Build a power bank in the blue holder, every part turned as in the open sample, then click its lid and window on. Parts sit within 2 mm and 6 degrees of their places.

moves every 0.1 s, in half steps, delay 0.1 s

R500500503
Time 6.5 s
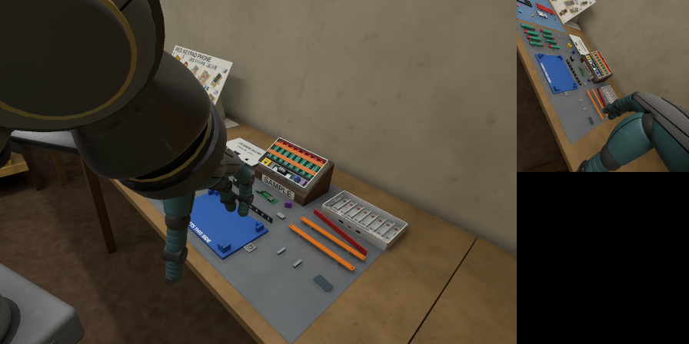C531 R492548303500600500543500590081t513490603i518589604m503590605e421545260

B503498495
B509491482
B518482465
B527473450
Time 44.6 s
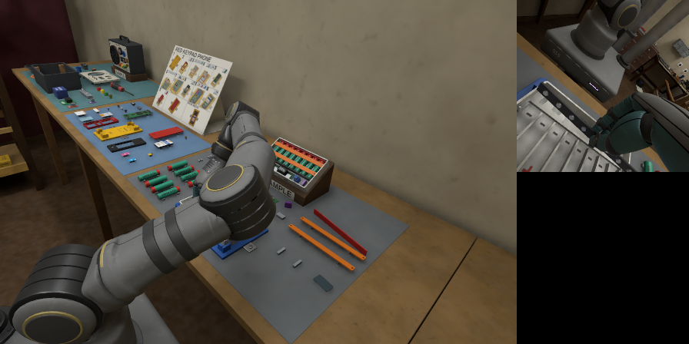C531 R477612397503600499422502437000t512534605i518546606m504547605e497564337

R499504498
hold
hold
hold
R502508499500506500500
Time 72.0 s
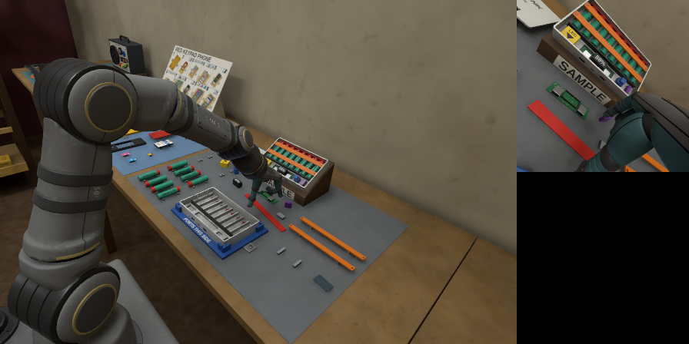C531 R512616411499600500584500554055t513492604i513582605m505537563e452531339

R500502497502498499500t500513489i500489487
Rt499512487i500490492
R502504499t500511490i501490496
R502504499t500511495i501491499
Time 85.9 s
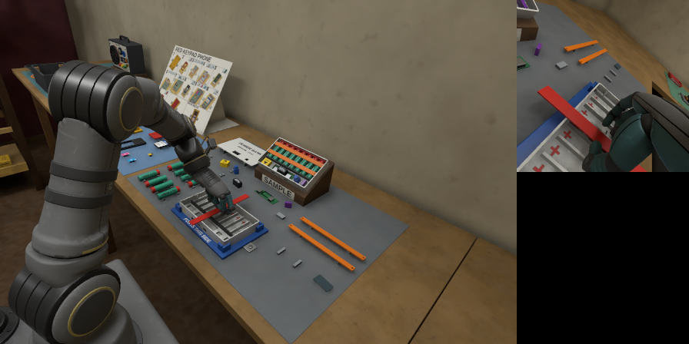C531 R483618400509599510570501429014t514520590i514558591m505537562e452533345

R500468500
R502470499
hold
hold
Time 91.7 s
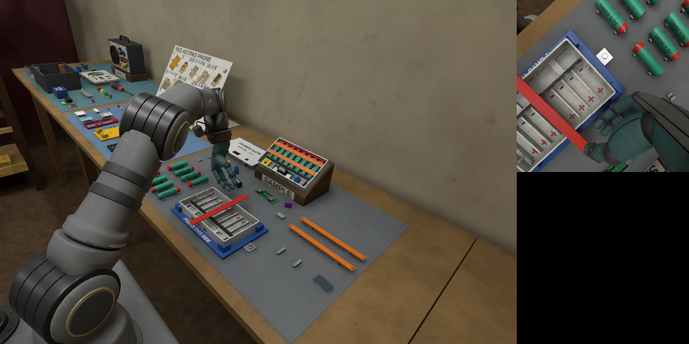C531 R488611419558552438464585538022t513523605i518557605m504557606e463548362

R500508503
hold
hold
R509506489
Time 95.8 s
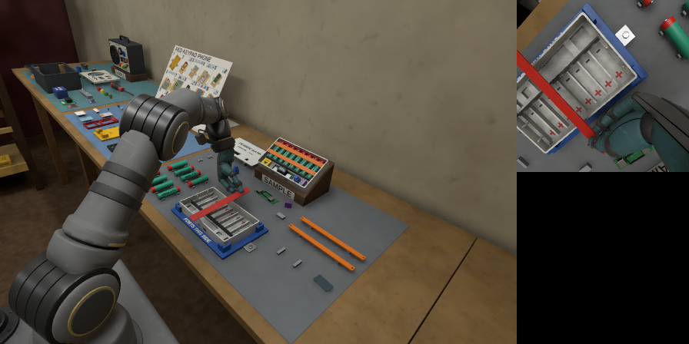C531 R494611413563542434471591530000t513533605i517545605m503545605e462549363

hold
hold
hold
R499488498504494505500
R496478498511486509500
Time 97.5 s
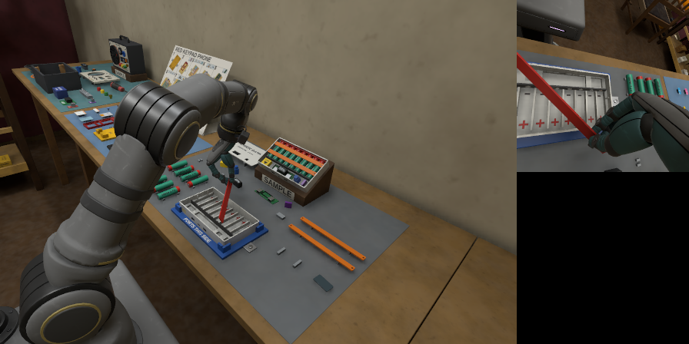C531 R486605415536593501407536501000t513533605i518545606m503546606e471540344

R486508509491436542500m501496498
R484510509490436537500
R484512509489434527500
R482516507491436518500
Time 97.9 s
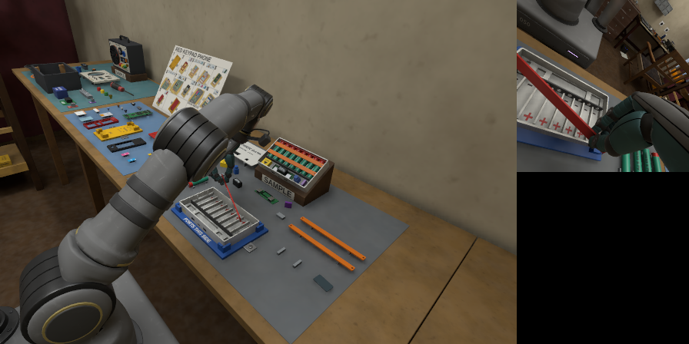C531 R482607417505600505409507458000t513533605i518545606m504545606e479555356

R482518507495442510500
R487520506498456504500
R493514504500474500500
hold
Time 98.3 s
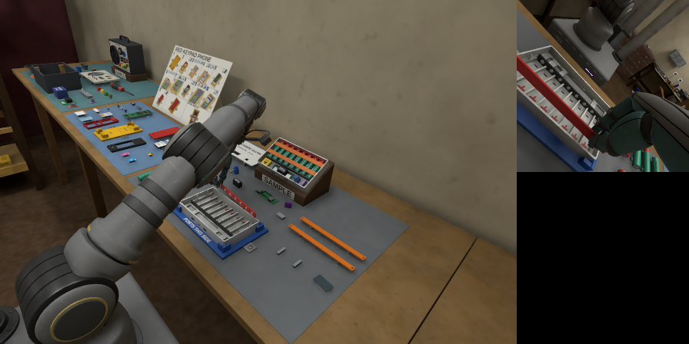C531 R479610418498600502428500431000t513533605i518545606m504545606e477561363

hold
R500498497500498500500
hold
R500498500500500500500
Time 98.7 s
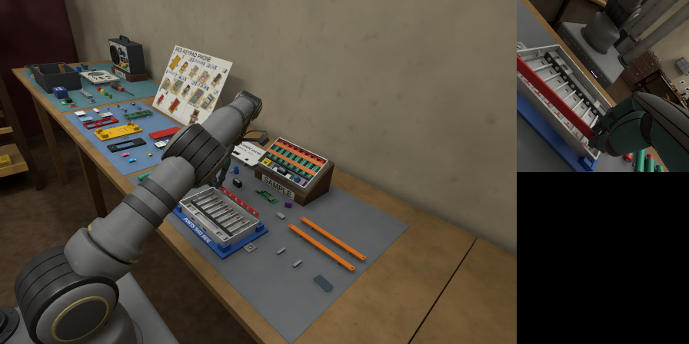C531 R479611419499600502430501429000t513533605i518545606m504545606e477561363

R500500500
hold
hold
R502496499498504504500
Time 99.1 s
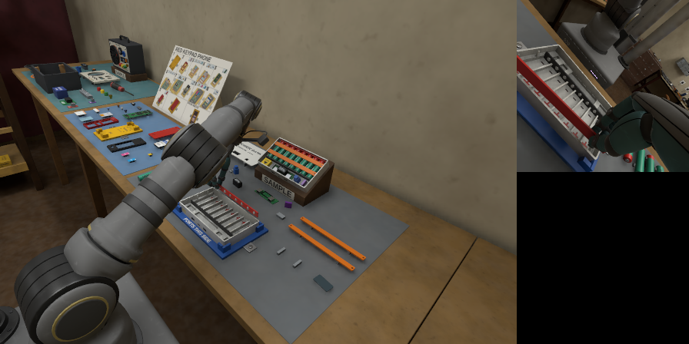C531 R479611419499600502430500429000t513533605i518545606m504545606e477561363

R503496500498506510500
R503506500498506510500t502510497
R503518497499502508500
R500522497
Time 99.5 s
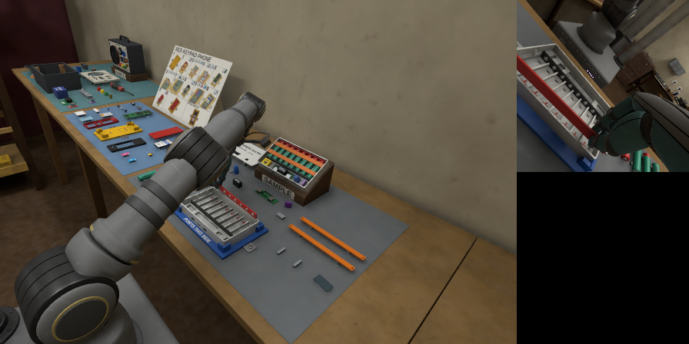C531 R479612419494600501428496431000t513533605i518545606m504545606e478563363

R502518499501500502500
R503510500
R505506503
R506504500501500502500
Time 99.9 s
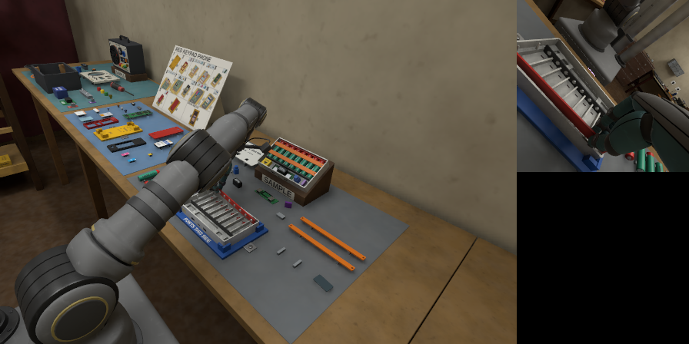C531 R479614419493600502428496431000t513533605i518545606m504545606e479563363

R504504499503500503500
R505502496504500505500
R503502495
R503502495504500502500
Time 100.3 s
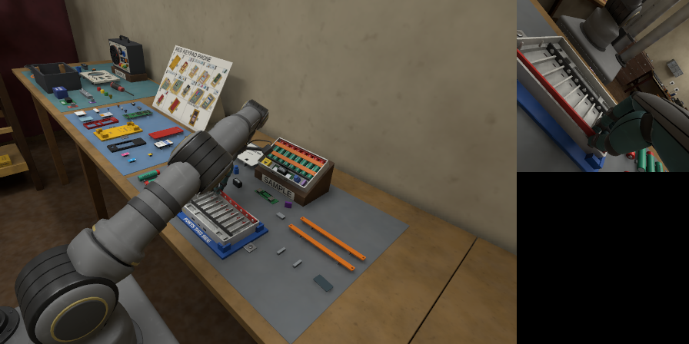C531 R480615419491600503428496431000t513533605i518545606m504545606e479564363

R503500495
hold
hold
hold
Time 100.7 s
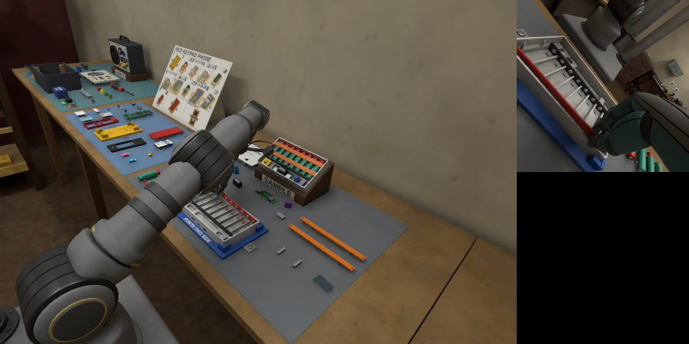C531 R480615418491599505428496431000t513533605i518545606m504545606e480563362

R502494499
R502488499
R496484501496500498500
R491484502495500497500
R491482502493500495500
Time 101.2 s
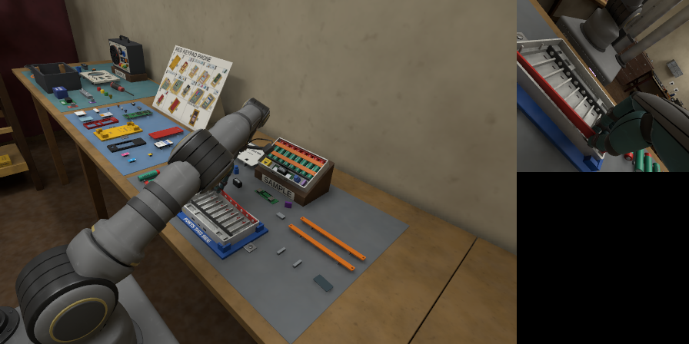C531 R480613418491600503428496431000t513533605i518545606m504545606e480563362

R496478501495500494500
R498480501
hold
hold
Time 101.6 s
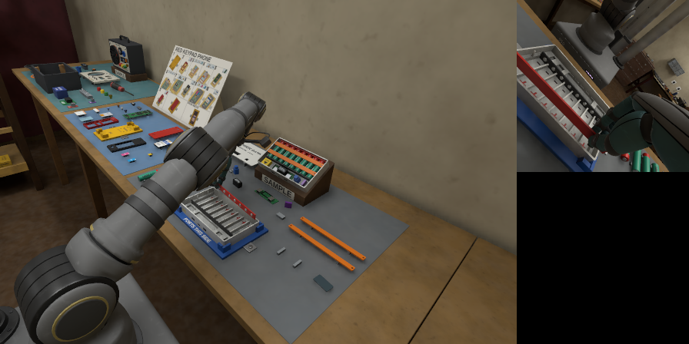C531 R479610419494600500428496431000t513533605i518545606m504545606e478562364

hold
R502510499501498502500
R502520499504496502500
R502524499
R502518499
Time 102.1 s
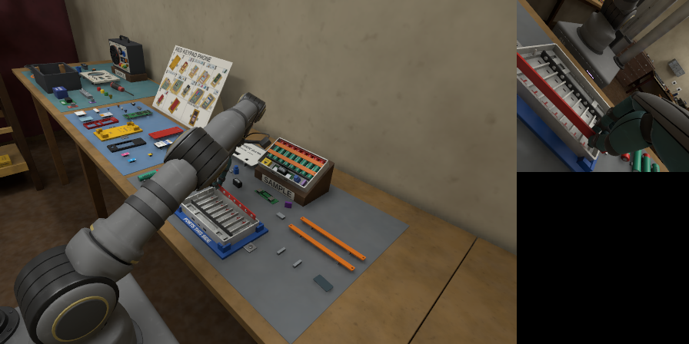C531 R479612419494600502429497430000t513533605i518545606m504545606e478563363

R504510502500498500500
R507506502
R507504502500500500500
R504504499503500503500
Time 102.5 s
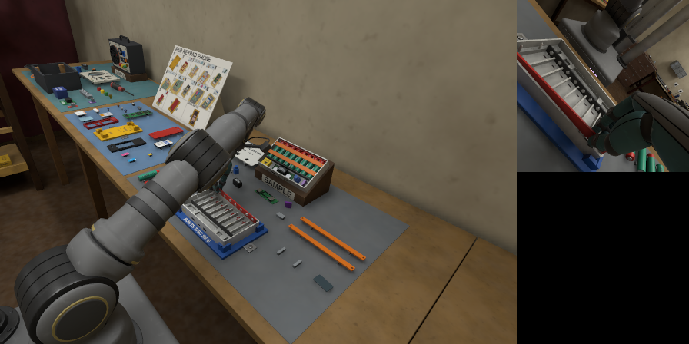C531 R479614419494600502430497429000t513533605i518545606m504545606e478564364

R505504496
R503502495505500503500
R505500493
hold
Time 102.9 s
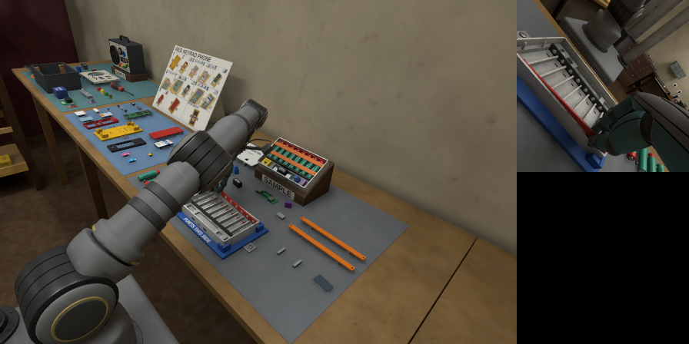C531 R480615419492600504429497429000t513533605i518545606m504545606e480563362

hold
R503500497
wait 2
Rt500505498i500497499m500498499
Rt501500500i500499500m500499500
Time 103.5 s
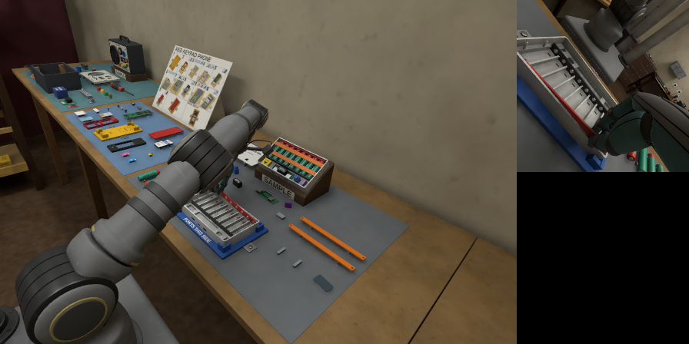C531 R480615419492600504429497429000t513533605i518545606m504545606e480563362

Rt500499500i500501500m500501500
Rt500499500i500502500m500502500
Rt500498500i500503500m500503500
Rt500498500i500503500m500503500
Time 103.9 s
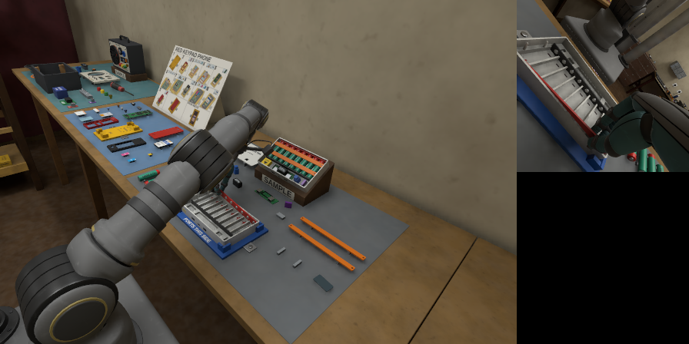C531 R480615418492600504429497429003t513531605i518546606m504546606e480563362

Rt500495500i500505500m500505500
hold
Rt500498500
hold
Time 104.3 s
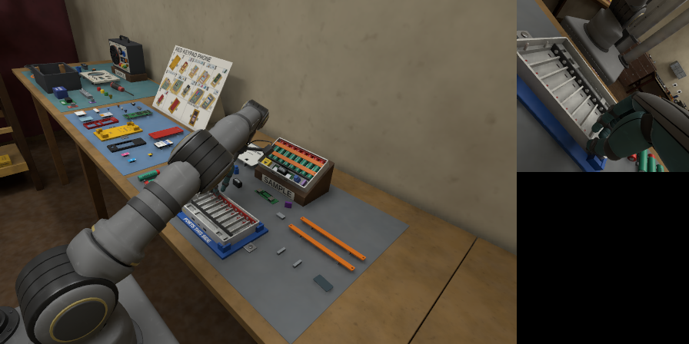C531 R480615418492600504429497429011t513527605i518551606m504551606e480563362

Rt500500499
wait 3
R500498500
R500494500
R500488500
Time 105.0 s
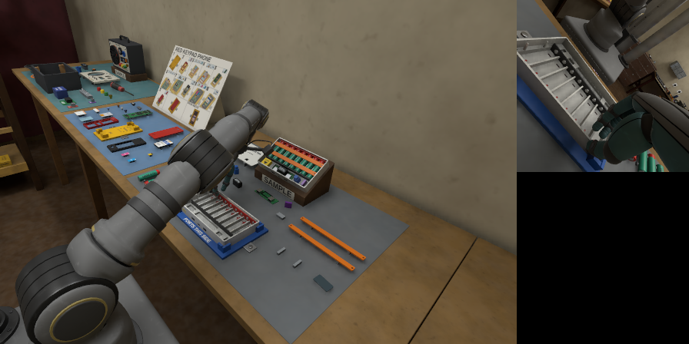C531 R480615418492600504429497429013t513527604i518552606m504552606e480563362

R502480499
R500472497
R500466497
R502470499
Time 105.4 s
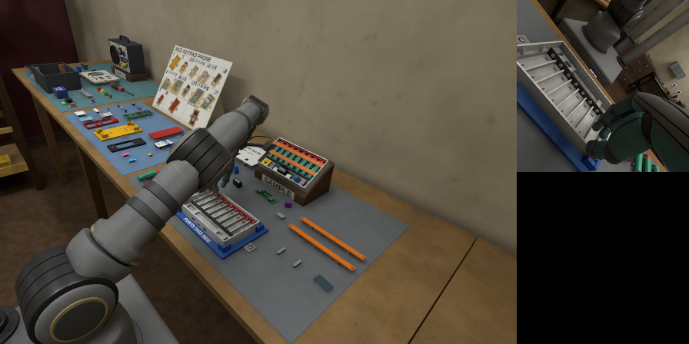C531 R480611418492600504429497429013t513527604i518552606m504552606e479562362

R502480499
hold
hold
hold
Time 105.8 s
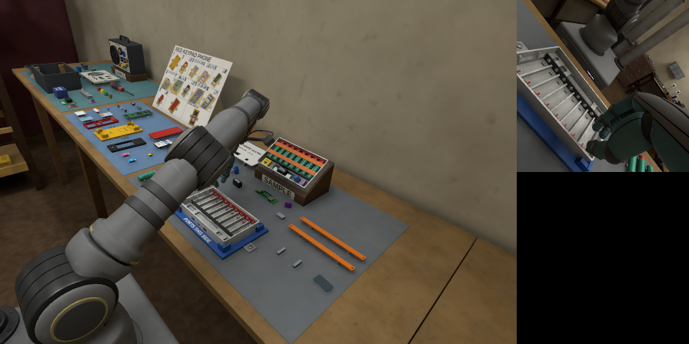C531 R480609418492600504429497429013t513527604i518552606m504552606e479561362

hold
R500500500
Re487492506
Re476486509
Re472484510
R502498499e472484510
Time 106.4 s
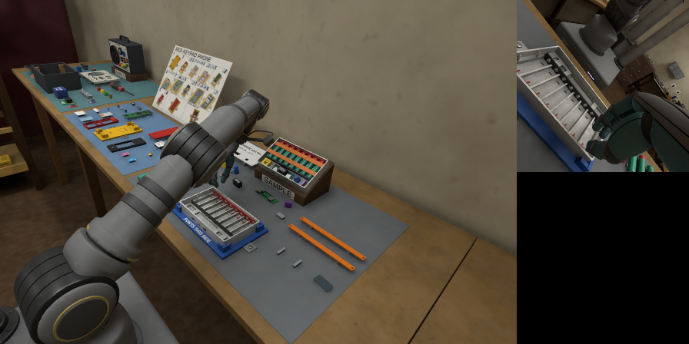C531 R480609418492600504429497429013t513527604i518552606m504552606e477560363

Re478488508
hold
hold
hold
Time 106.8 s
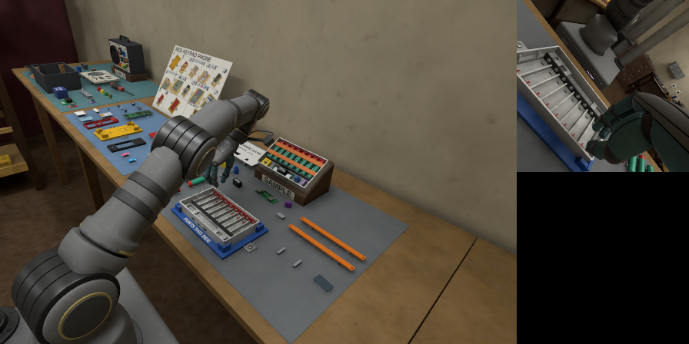C531 R480609418492600504429497429013t513527604i518552606m504552606e473558364

hold
Rt500499501i499502500m499499499
Rt500491502i499511502m500493494
Rt499479502i497524501m501485479
Rt500469499i496531498m501487468
Rt501471497i496526496m501493469
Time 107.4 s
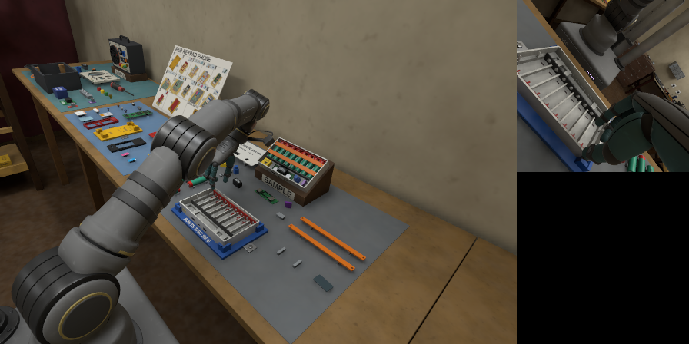C531 R480609418492600504429497429028t512514607i516569608m504540592e473558364

Rt501481497m501500479
Rm500500489
Rm500500494
hold
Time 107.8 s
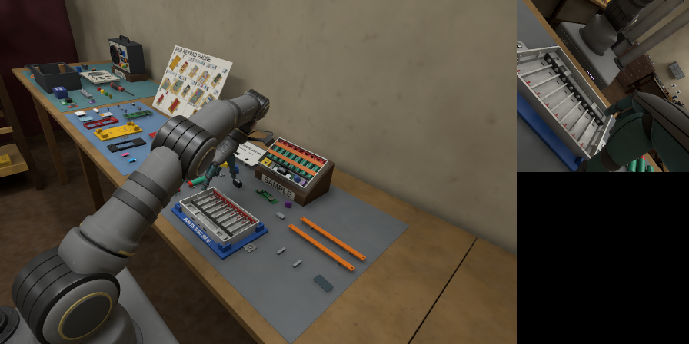C531 R480609418492600504429497429060t513490603i513589604m505537564e473558364

R506496500502506499500i500496501
R511492501506518492500t500505502i500491503
R522488505511536485500t500502500i500497501
R532490507515552477500t500503501
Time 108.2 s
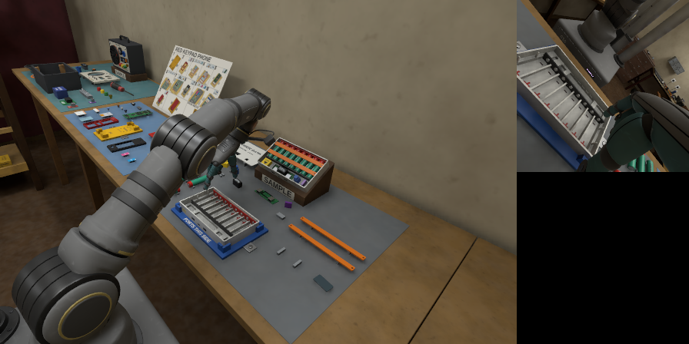C531 R482608419496600508423502436056t513492604i513584606m505537562e473555362

R540496511514566473500
R546500514510574471500
R551502517505578475500
R555504519502580480500
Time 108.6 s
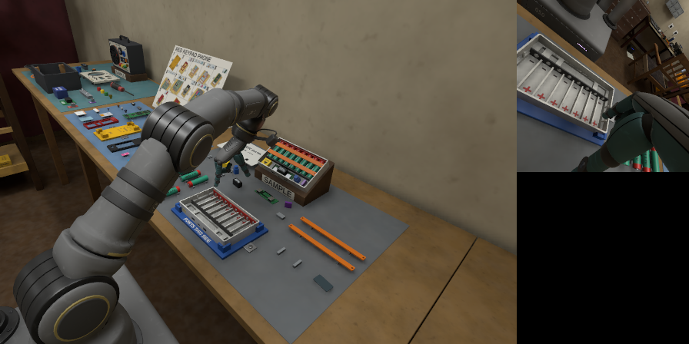C531 R489607421515598512407518469054t513493605i513582606m505537562e473550357

R556506520498582488500
R558508522496584495500
R559510521497584505500
R561512519499582514500
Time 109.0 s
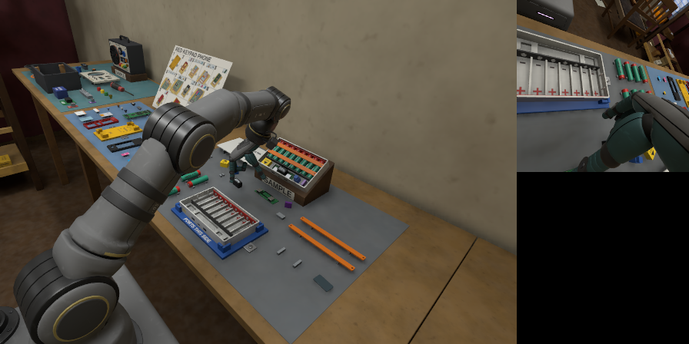C531 R500609425524597498406524523054t513493605i513582606m505537562e475551356

R560514518505580522500
R558516516512576527500
R553516513515566527500
R543518508517552523500
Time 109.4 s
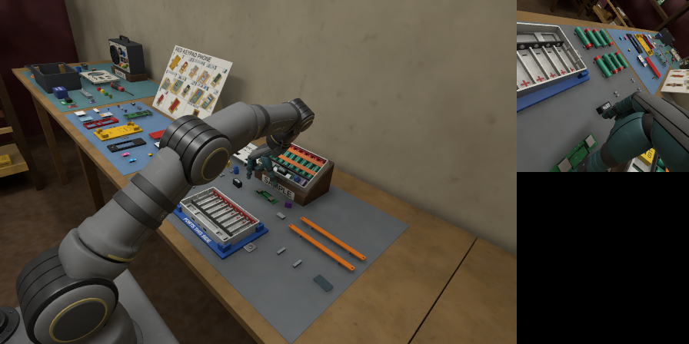C531 R510612428507600495424509565054t513493605i513582606m505537562e481555355

R529516507513536515500
R515510503
hold
hold
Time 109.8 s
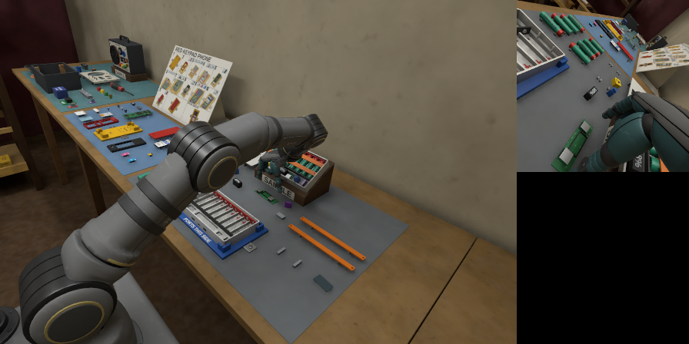C531 R513614429500600500435500576054t513493605i513582606m505537562e483555353

R500500497500500500500
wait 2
R496510498
R493522495
R492530494
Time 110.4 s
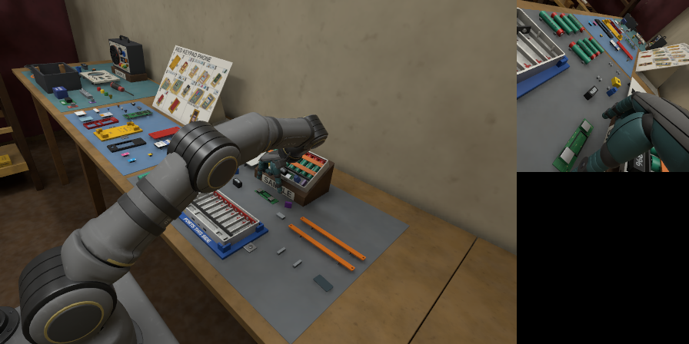C531 R513615429500600500435500576054t513493605i513582606m505537562e483555352

R492530494
R495528497
R499524498
R500520500
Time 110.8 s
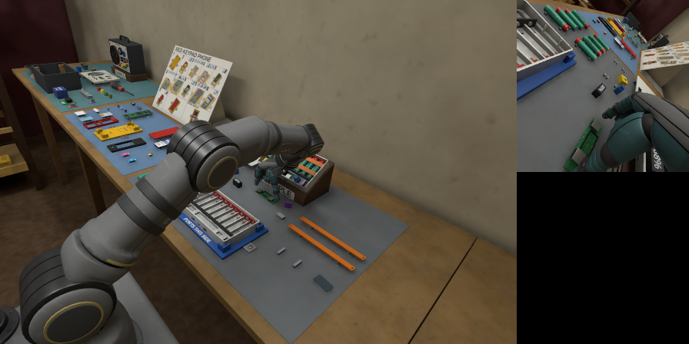C531 R512621428500600500435500576054t513493605i513582606m505537562e483555352

R500514500
hold
hold
hold
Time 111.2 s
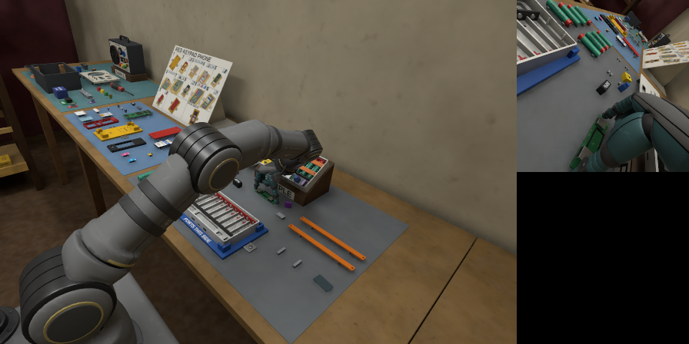C531 R512623428500600500435500576054t513493604i513582606m505537562e484555352

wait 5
Rt499505500i499498499
Rt499511500i499492499
Rt500511500
Rt500509500i500494499
Rt500499500i500504500
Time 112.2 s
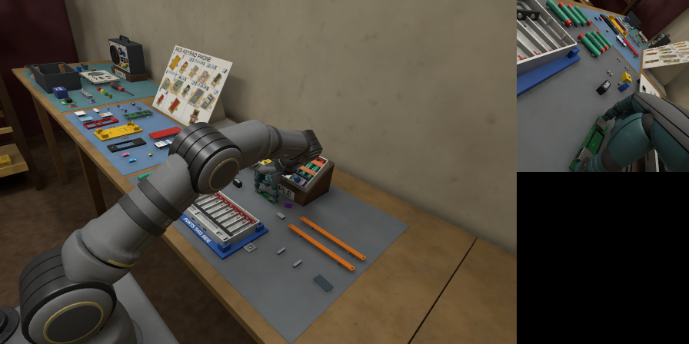C531 R512623428500600500435500576042t512502605i512576606m505537562e483555352

Rt500502500i501499501m500500499
R499498498t500506501i501493502m500500497
Rt501511500i501490500
R500496500m500500497
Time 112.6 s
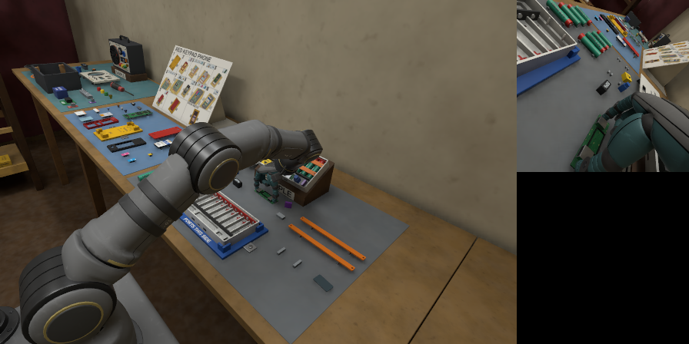C531 R512623428500600500435500576042t513503605i513577606m505537561e483555352

R502492499i500492500m500500497
R495482494t500510500i500490501
R484468484m500500497
R466458469498498501500i501489500e469450476
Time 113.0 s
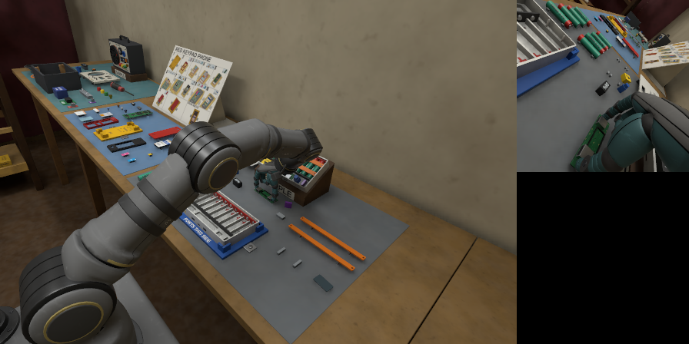C531 R511621428500600500435500576040t513504605i513577606m505537557e482553351

R445458447495498504500e455432462
R427464428493496504500m501500498
R416472419493496504500
R411476416493496504500
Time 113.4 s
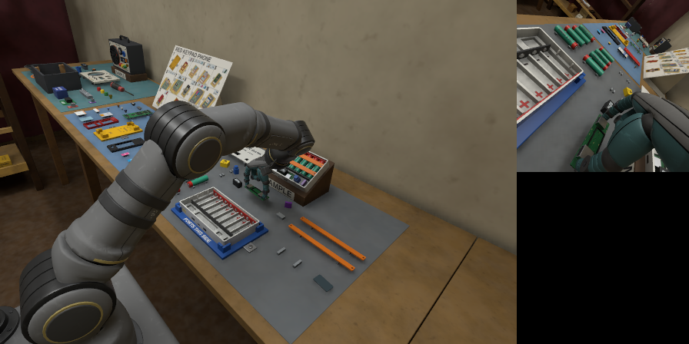C531 R503615420499600498434501575040t513504605i513577606m505537555e476544346

R408480416493496504500m500501498
R408486416491496505500
R410492419
R422500427494498505500
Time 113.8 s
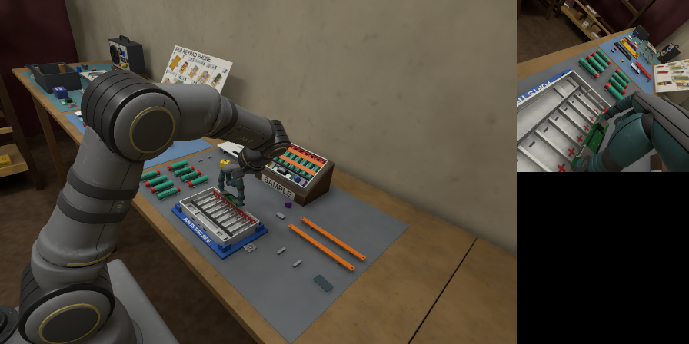C531 R487611405497600494433503574041t513504605i513577606m506538553e463533335

R437508441494498505500
R458512460
hold
hold
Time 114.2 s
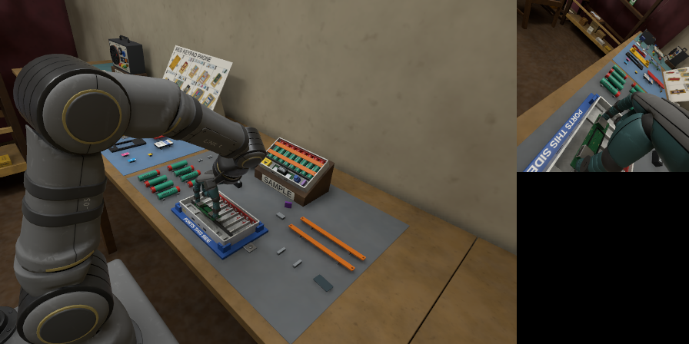C531 R475612394495599491432503573041t513504605i513577606m506538552e453528329

hold
hold
R500500500
R500502500
R502510499502498499500
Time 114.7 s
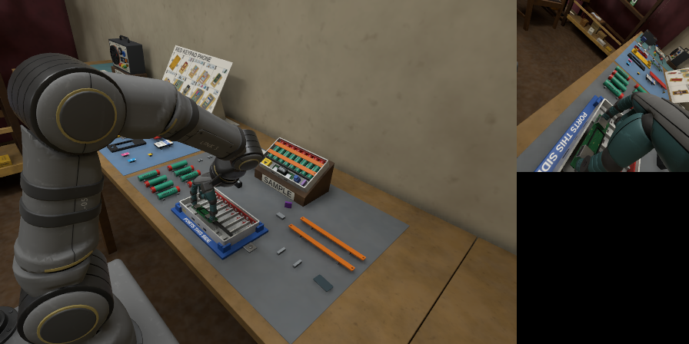C531 R474613393495599490432503573041t513504605i513577606m506538552e453528328

R502518499
R500524497
R499524496
R499520496
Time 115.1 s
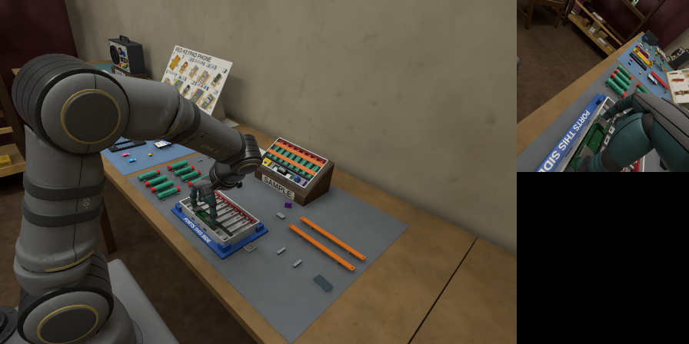C531 R474615393495599491431503572041t513504605i513577606m506538552e454528329

R499514496
R500508500
R500504503
R500500506
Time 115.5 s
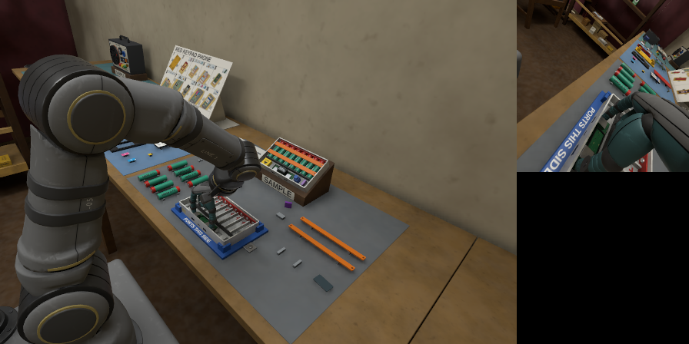C531 R473619393495599491431503572041t513504605i513577606m506538552e455529329

R501500504502500499500
R501500502505498496500
R502502499509498492500
R499502498512500490500
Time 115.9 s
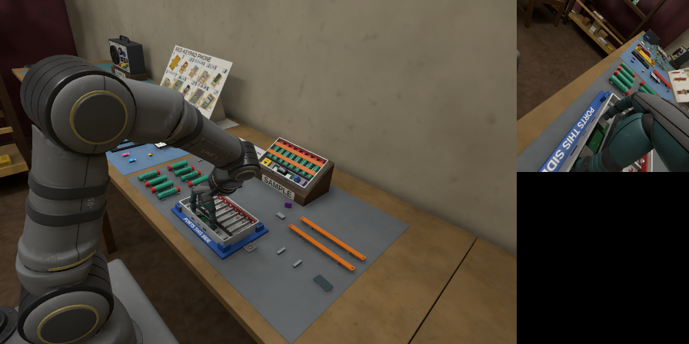C531 R473619393497600492431503572041t513504605i513577606m506538552e454528329

R497504497512502490500
R499502496509502492500
R500502497505500496500t502510500i500490501
hold
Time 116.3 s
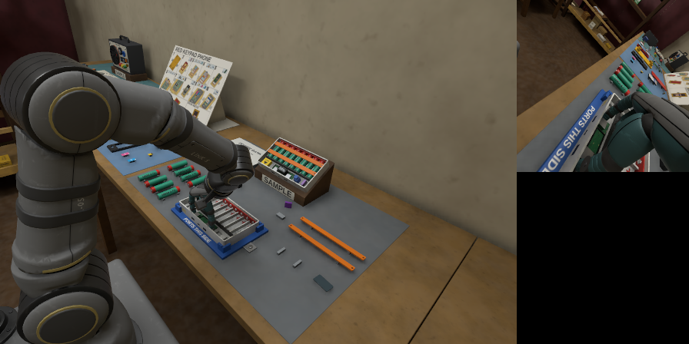C531 R473619393502600499431502573041t513504605i513577606m506538552e451527327

hold
hold
Rt501507500i500492500
Rt500502500i500497500
Rt500499500i500501500
